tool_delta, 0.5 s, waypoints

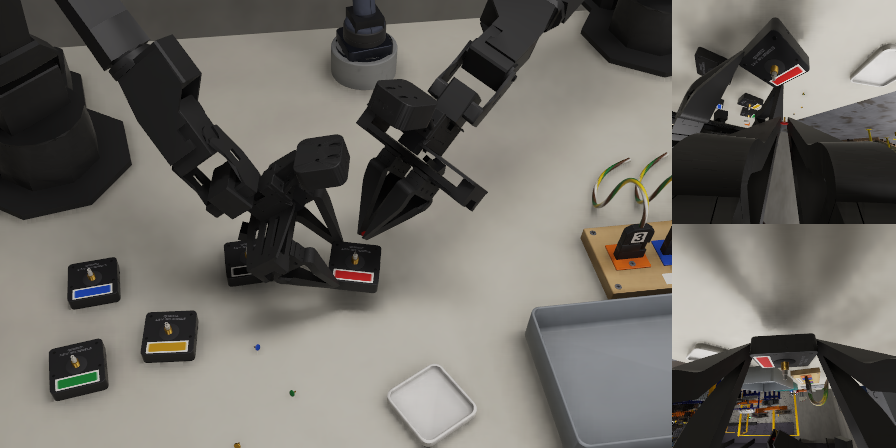R -4 634 524, 65 76 -4, 9 -2 100, 55. L 30 568 512, -59 66 -47, 65 3 -76, 6. Camera 691, 0 74 67, 100 0 0

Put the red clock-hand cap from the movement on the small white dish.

R514456486489498485496 L504591522485492490497
